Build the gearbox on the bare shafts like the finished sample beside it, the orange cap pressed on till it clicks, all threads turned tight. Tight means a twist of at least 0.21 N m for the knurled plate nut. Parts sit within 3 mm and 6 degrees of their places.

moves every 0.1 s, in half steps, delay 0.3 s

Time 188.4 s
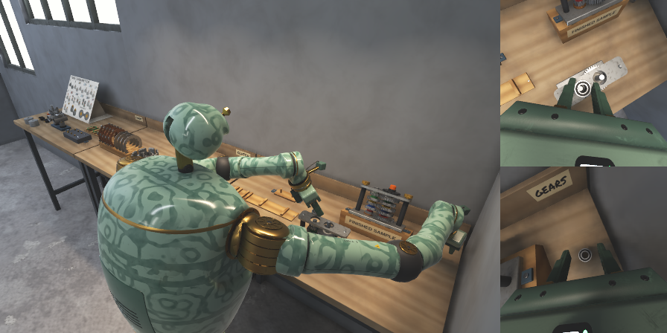C529 R655689443537587533566500425050e580633377 L553659458549587510520500402031e472637493

R497500500 L498500501
R497512500 L497510500
R497524500 L496522501
R497532503 L496528501
R497536503 L497528500
R497530500 L499526498
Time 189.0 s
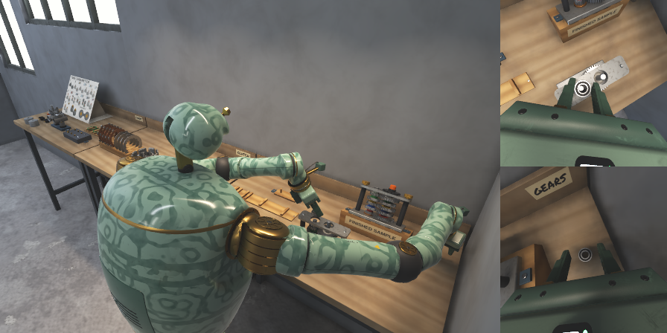C529 R655690443537587533566500425050e580633377 L553661459549587510520500402031e471638494

R499518498 L499524498
hold
R500502500 L498508501
R498498501
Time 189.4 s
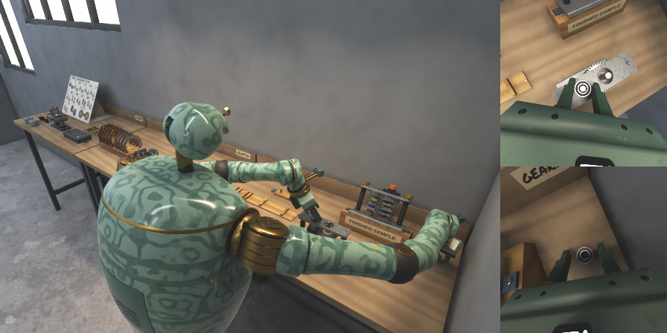C529 R654697443538587533566500425050e579636379 L553666459549587510520500402031e470641494

R498498501500500500460 L498500501500500500510
R500498500500500500460
R500498500500500500460 L499498498
R499498498500500500490
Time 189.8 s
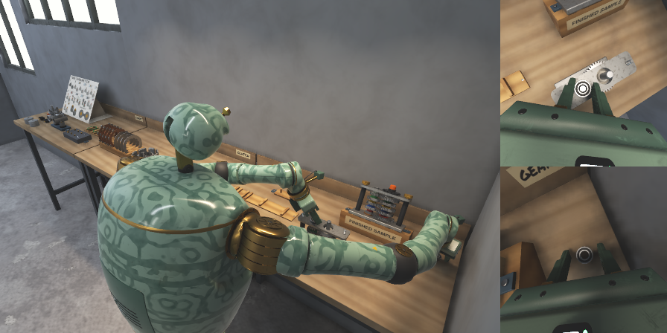C529 R654698443537587533566500425050e579637379 L553668459549587510520500402036e469643494

R499498498500500500490 L499498498
R499498498500500500490
hold
hold
hold
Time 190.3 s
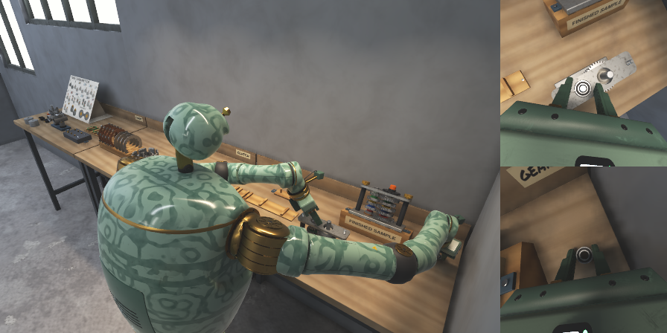C529 R654698443537587533566500425031e579637379 L552668459549587510520500402040e469643494

hold
R498480501e503484495 L500480500
R497456500 L498462501501498502500
R489428499 L485452507501492504500
R476412499500504500500 L473452514499486508506
R454406501500508500500 L460470527496478511500
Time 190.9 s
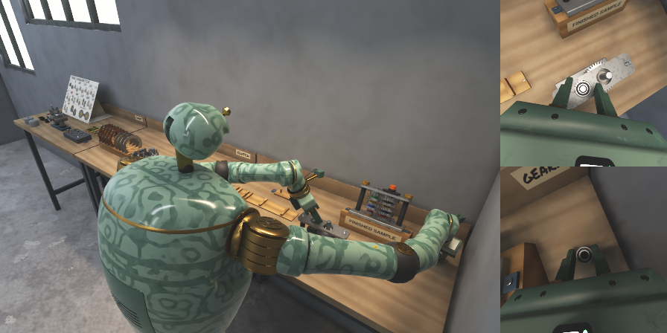C529 R654695444538587533566500425031e580636379 L553665459549587510520500402040e470642494

R436412503500510500500 L450494533494472515500
R417426506500512500500 L445512537492468519500
R405442507501514502500 L445516534492468519500
R397458506500516503500 L445518534491470518500e477486529
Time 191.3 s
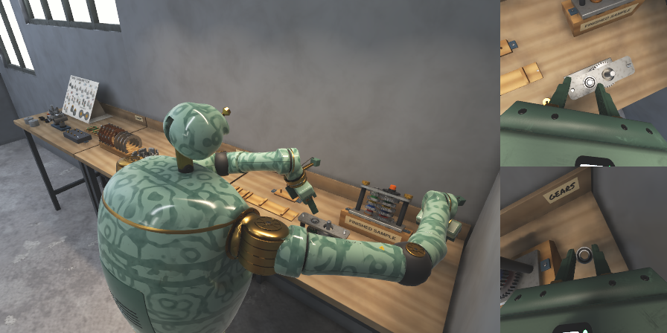C529 R648678444539586532563500422031e581629371 L546658463542590514532500405046e470634497

R391468506498518501500 L445518534491470518500e474488529
R390476507498518501500 L445522534490470516500
R388480508500518500500 L445520534490468516500
R390482507500518503500 L446520531489468514500
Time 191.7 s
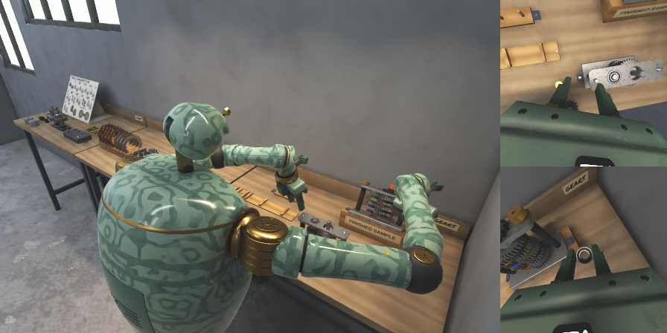C529 R628666445542586528555500416031e580623362 L535661471527595516552500415046e466630503

R387482507500518503500 L447520530486470514500
R387484507498518501500e506480533 L447522530486470514500
R388484508498518501500 L447522530487470513500
R385484508498518501500 L449526529486470511500
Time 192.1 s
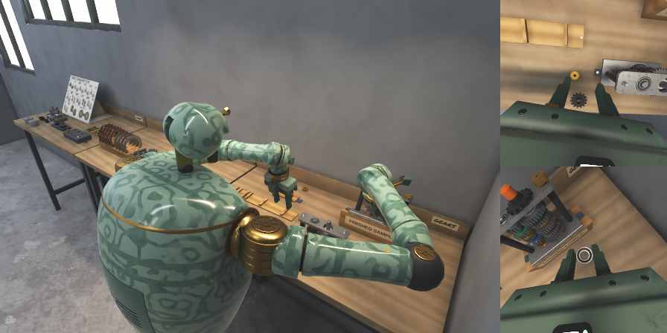C529 R605662447545586522543500410031e580621362 L524666478513598513571500429046e459627510

R388486508498518501500 L456528525486474509500
R391492506500518500500 L468530518489482506500
R401498505500516500500 L479530509494490505500
R426508504500512503500 L490518503
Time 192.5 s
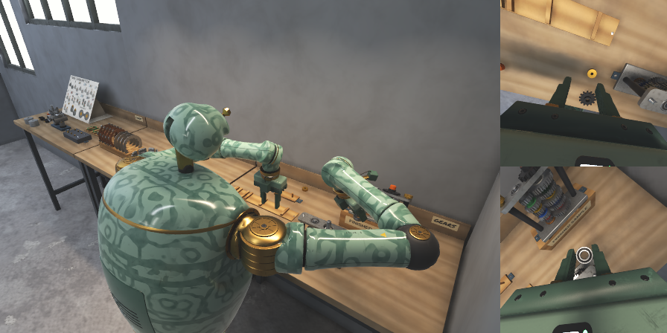C529 R581658449548586516531500405031e582617371 L513672484503600504584500446046e450627517

R456516503500508503500 L497506500500498500500
R479512499
L500498500
hold
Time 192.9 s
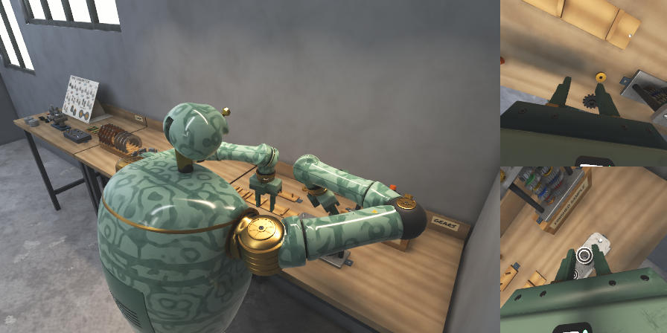C529 R564659450549586511521500402031e581609385 L509676486500600500588500452046e446631519

hold
R500512503
R498524504
R498530504
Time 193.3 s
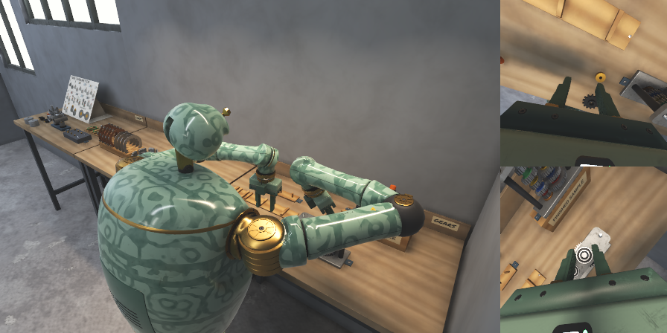C529 R562660450549587510520500402031e580609388 L510676486500600500588500453046e445631519

R498530501
R498530501
R500526500500500500510
R500514500
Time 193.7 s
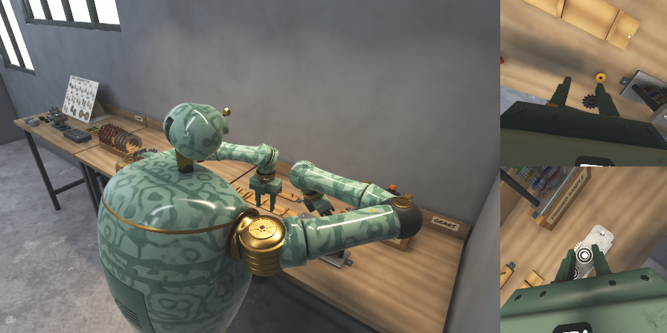C529 R562664451549587510520500402031e580611389 L510676487500600500588500453046e445631519

R499504498
hold
R499500498
hold
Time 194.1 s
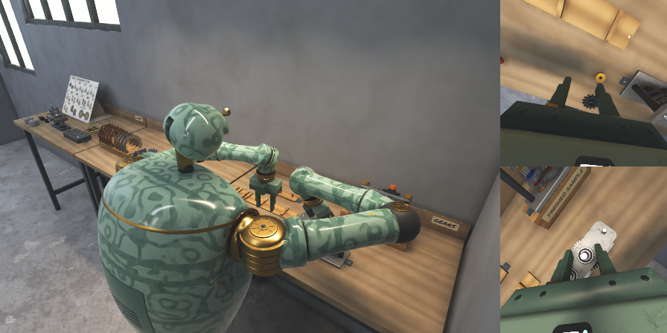C529 R562669451549587510520500402040e581615389 L510676487500600500588500453046e445631519

hold
R499478498 L512506490
R500456500500498500500 L526514479e529516479
R507444499500492500500 L538528467e540526467
R513444497500482500503 L543536465e542530463
